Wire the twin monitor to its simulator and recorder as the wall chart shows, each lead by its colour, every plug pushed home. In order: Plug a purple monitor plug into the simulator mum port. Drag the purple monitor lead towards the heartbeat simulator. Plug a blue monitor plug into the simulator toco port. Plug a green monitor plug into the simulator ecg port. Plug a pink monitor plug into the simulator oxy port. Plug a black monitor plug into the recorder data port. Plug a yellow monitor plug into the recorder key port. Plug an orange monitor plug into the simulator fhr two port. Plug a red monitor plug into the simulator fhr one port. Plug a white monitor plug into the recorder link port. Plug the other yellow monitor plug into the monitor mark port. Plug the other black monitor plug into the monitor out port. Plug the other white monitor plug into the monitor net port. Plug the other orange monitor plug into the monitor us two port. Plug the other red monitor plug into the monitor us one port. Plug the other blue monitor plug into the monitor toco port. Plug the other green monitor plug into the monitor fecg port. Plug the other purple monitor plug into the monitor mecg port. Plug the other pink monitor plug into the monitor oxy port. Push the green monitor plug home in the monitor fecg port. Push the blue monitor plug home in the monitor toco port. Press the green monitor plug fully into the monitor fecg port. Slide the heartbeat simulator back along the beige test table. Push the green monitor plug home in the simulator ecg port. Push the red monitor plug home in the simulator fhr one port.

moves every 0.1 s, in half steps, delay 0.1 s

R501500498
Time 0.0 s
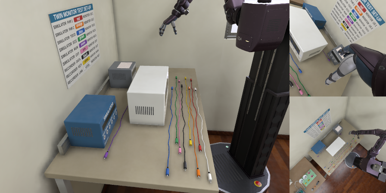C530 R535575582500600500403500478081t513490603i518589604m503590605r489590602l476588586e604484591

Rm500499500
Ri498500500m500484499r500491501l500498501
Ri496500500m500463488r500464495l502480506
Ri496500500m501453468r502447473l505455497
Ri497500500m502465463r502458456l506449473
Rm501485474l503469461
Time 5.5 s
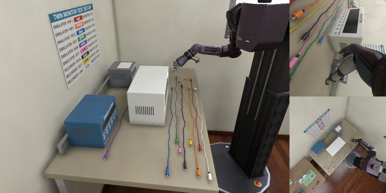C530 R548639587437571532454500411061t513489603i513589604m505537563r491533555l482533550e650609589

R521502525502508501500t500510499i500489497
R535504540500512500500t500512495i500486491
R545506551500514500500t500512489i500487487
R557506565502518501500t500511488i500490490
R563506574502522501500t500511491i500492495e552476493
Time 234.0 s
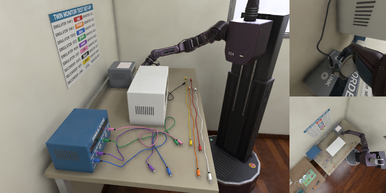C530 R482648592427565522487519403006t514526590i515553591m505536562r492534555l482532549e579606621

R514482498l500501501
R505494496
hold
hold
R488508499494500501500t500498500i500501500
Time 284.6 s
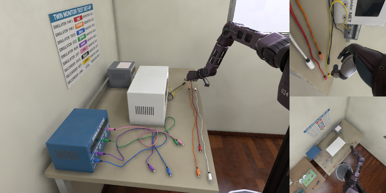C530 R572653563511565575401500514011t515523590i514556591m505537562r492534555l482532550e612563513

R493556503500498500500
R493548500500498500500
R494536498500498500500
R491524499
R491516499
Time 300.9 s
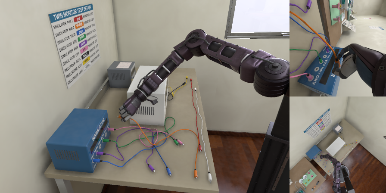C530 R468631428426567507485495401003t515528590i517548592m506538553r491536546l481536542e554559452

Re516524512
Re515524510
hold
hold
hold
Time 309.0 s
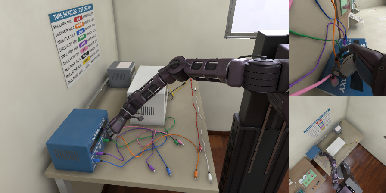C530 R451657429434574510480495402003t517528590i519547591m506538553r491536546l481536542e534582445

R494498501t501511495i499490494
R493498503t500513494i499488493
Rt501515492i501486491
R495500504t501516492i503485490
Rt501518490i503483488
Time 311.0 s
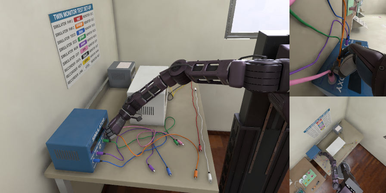C530 R449658430427567512486502401000t518534587i516547590m506538553r491536546l481536542e535586444

R489496505500502500500t499513493i504482488
R490492503518502498500
R490492503511502498500t499513492i503484490
R490492503497502500500
R494492501t499514491i504484489
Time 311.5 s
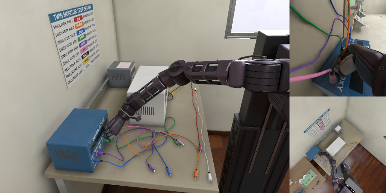C530 R448658431427568513486504401000t519535587i516544589m505538551r491536546l481536542e534586444

R497492500
R501494498
hold
R501492498
Rt499515490i504483488
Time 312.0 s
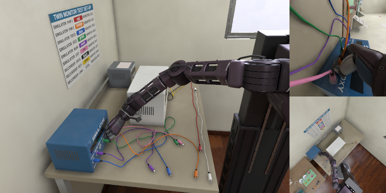C530 R448658430427568513485503401000t519535588i516543590m505538552r491536546l481536542e535586445

hold
hold
Rt500515490i504484488r500500501l500499501
R502494501t498509495i502492494m500500503r500500502
Rt496497500i500504499m500498505r500497504l500499504
Rt495491502i498511501m500500507r500499505l501498505
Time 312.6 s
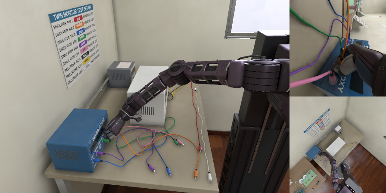C530 R449658430427567513485503401000t519534589i516544590m505537553r491535549l481535544e535586445

Rt495490502i499511501m500499507r500499504
Rt495491501i499509501m500500505
R501498498500500500500t496493501i499506501m500500503r500500502l500500501
Rt497493501i499505501m500500503l500500501
Rr500500502l500500501
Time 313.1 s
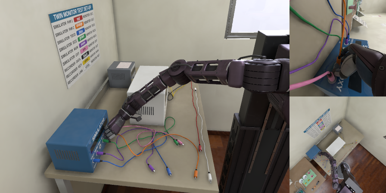C530 R449657430427567513485503401007t513526590i515554591m505536561r491534553l482533548e535585445

Rl500500501
R500496500t500495501i499503501l501500501
R500484500t501495501r500499501l501500501
R504472498
R515458496t501500500i500498500
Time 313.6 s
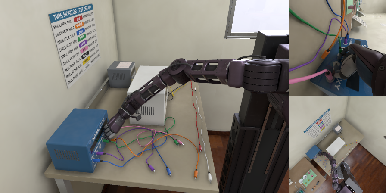C530 R448655431427568513485503401013t513521591i514557592m505536563r492534555l482533550e536583446

R523452495t501503500i500497500
R525458493t501504500
R521470495
R512484496
hold
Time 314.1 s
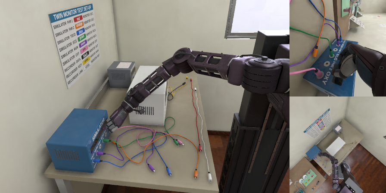C530 R453646430427567513485503401008t514525591i514554592m505536563r492533555l482533550e540574451

hold
R510482497
R521462495
R532440493
R538424488498500496500
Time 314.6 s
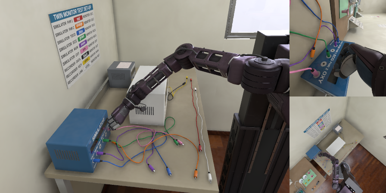C530 R456639430427567513485503401008t514525591i514554592m505536563r492533555l482533550e544568454

R543406477496500488500
R546396469495500479500
R547394465493498475500
R547396462492498473500e494352429
R542408466493500475500e483362407
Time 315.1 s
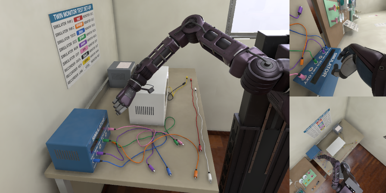C530 R469614423440580510485502401008t514525591i514554592m505536563r492533555l482533550e547535448

R531426470494500481500e480392400
R522446479495500487500e483428417
R515460486495500489500e486454436
R510478493e491478464
hold
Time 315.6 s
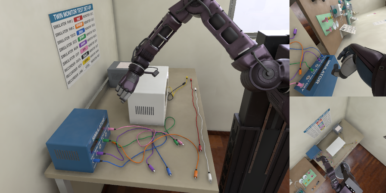C530 R474601418450586508485500401008t514525591i514554592m505536563r492533555l482533550e544516429

hold
hold
hold
B502501494
B506503483
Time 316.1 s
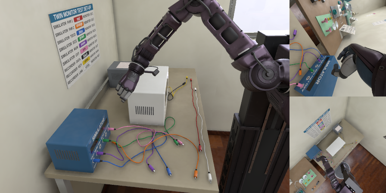C530 R474601419450586507484500401008t514525591i514554592m505536563r492533555l482533550e545516429

R502498497 B510505471
B514507459
B517508449
B520510440
B523511432
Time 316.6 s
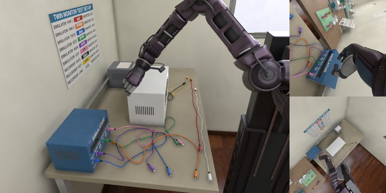C530 R481601435452586515469500405008t514525591i514554592m505536563r492533555l482533550e552516434

B525512426
B526512422
B527512420
B528512420
B527512422
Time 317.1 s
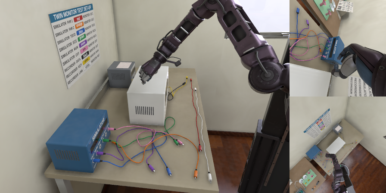C530 R500601460458586528444500417008t514525591i514554592m505536563r492533555l482533550e568516439

B525512426
B522511432
B520509441
B517508451
B513507460
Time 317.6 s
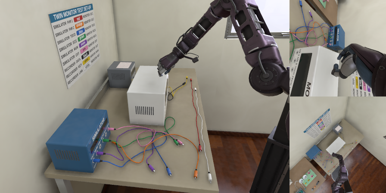C530 R521601477466586537426500433008t514525591i514554592m505536563r492533555l482533550e581516441

B509505471
B505503484
hold
hold
hold
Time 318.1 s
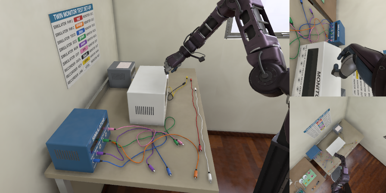C530 R526601480468586539422500437008t514525591i514554592m505536563r492533555l482533550e585516440

hold
hold
hold
R492500494503498500500
R477502491504494501500
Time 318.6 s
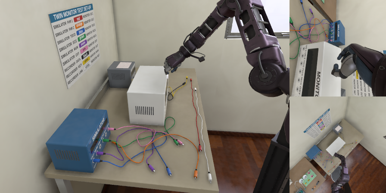C530 R525601480468586539423500437008t514525591i514554592m505536563r492533555l482533550e584516440

R460504484507490500500
R445506478510488500500
R428510471513484502500
R413512460515480503500e452516505
R402514448517476504500e444520502
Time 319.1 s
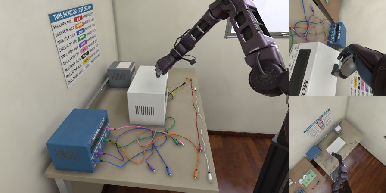C530 R510603474462582543431506428008t514525591i514554592m505536563r492533555l482533550e576519441

R394518435518474506500e442524503
R385520421520472507500e439532503
R381522408519472508500e434538503
R380524393517472510500e433544501
R386524380515472510500e434548500
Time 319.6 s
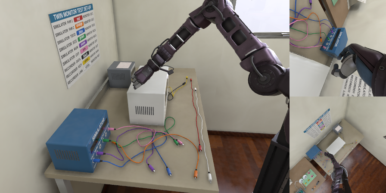C530 R480609453447573544450515415008t514525591i514554592m505536563r492533555l482533550e560526441

R393522370514472512500e435556498
R404520363511476513500
R413516360507478510500
R427510365503482510500e444568492
R439508371501484508500e451582497
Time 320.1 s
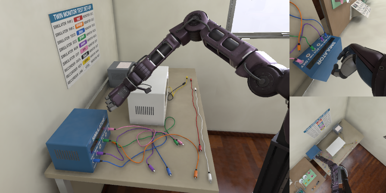C530 R455614419433564538466519408008t514525591i514554592m505536563r492533555l482533550e544541439

R451502379500488507500e458588497
R464498396497492505500
R474494413493494503500
R483492431491496499500
R489492453492500494500
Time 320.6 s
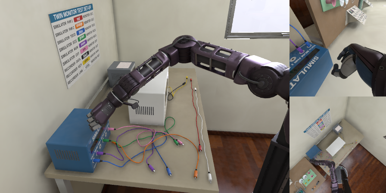C530 R446613394430564531472515405008t514525591i514554592m505536563r492533555l482533550e536563438

R496494475491502491500
R504496491490502490500
R508498506490502490500
R513502519488502489500
R517504532488502486500e522596511
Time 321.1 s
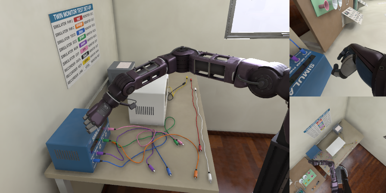C530 R447614392437573526472509405008t514525591i514554592m505536563r492533555l482533550e535565437

R521506539489504487500e525538523
R527506541487502484500
R536512545484500481500
R544538546480498476500
R547540548477498477500
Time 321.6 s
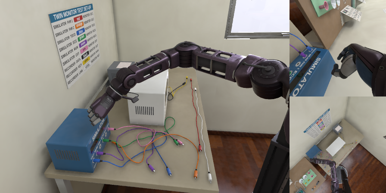C530 R449613402441576526468507406008t514525591i514554592m505536563r492533555l482533550e540566442

R548544544478496479500
R545540537480496483500
R533528523486498488500
R515510510
R504500501
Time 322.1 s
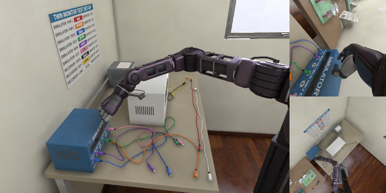C530 R457619410449585516470500405008t514525591i514554592m505536563r492533555l482533550e546573447

R501498498
hold
hold
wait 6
R504500498
hold
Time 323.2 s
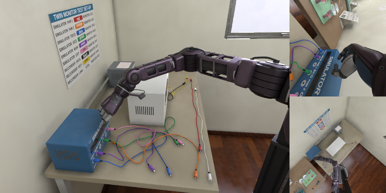C530 R457619410449585516469500405008t514525591i514554592m505536563r492533555l482533550e546573447

hold
hold
R506504482503512502500
R511512461504524505500
R514518442506532509500
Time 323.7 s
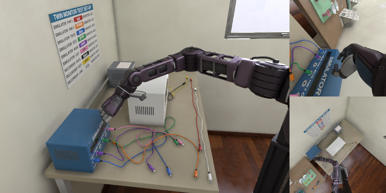C530 R458621407450584522462501408008t514525591i514554592m505536563r492533555l482533550e547572447

R516518433507536510500
R517518428506540512500
R515520427507544515500
R513518433507540515500
R508512447505532511500
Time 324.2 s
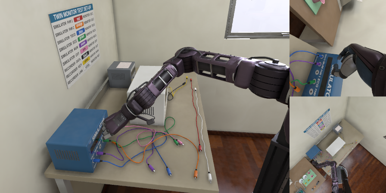C530 R462626391453576544433501426008t514525591i514554592m505536563r492533555l482533550e537570439

R507508466503520507500
hold
R502500497
hold
hold
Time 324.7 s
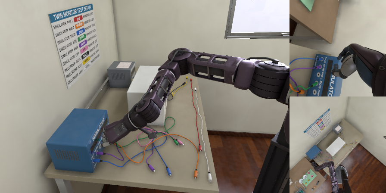C530 R463627387455574549426500432008t514525591i514554592m505536563r492533555l482533550e533570435

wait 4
Re500504500
Re500504500
Re500502500
Re500500500
Re501500498
Re501502498
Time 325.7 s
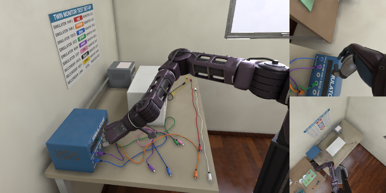C530 R463627387455574549426500432008t514525591i514554592m505536563r492533555l482533550e533570435

Re501502498
Re500502500
Re501500498
Re501500498
Re501502498
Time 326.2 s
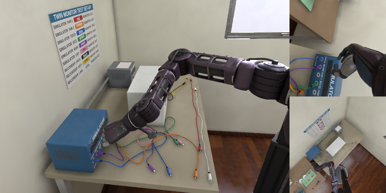C530 R463627387455574549426500432008t514525591i514554592m505536563r492533555l482533550e533570435

Re501502498
Re501502498
Re501500498
Re501502498
R502498497e501502498
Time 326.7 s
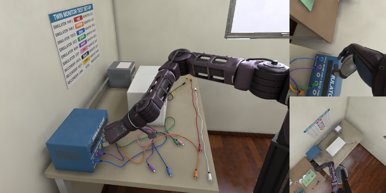C530 R463627387455574549426500432008t514525591i514554592m505536563r492533555l482533550e533571435

Re501502498
Re522584511
Re541662505
Re554684499
R506500536e567680506
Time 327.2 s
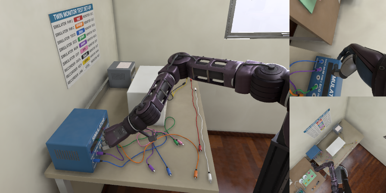C530 R462625379450573547431500428008t514525591i514554592m505536563r492533555l482533550e530575431

hold
hold
hold
hold
Re530530514
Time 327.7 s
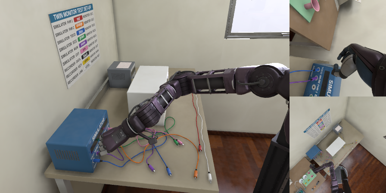C530 R462627383454575547428500430008t514525591i514554592m505536563r492533555l482533550e539596434

Re511538488
Re512560472
Re518572464
Re517570458
Re516566453
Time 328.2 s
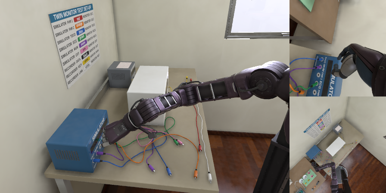C530 R463627387455575549427500432008t514525591i514554592m505536563r492533555l482533550e544611428

Re515556452
hold
hold
hold
R505510513t500496500i500503499
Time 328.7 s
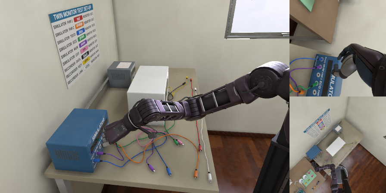C530 R463627387455575549426500432008t514525591i514554592m505536563r492533555l482533550e546618421

R511522530502502501500
R516534546503502502500
R518544557
R522554569503500502500
R523558575505500503500
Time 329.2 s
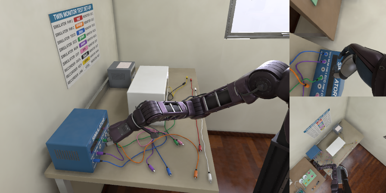C530 R466635397454573550426500433013t514522591i514557591m505536563r492533555l482533550e556620429

R522554569
R519544560503500502500
R513534544503502502500
R511524530503502502500
R507512515
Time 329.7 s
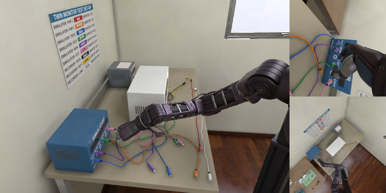C530 R470647413453571553426500433013t514522591i514557591m505536563r492533555l482533550e567621434

hold
hold
R500500497
R500502497t500504500i500496501
R498516496500504500500t500505498i500495498m500500499r500500499
R495532497500510500500t500503500i500497500r500501500
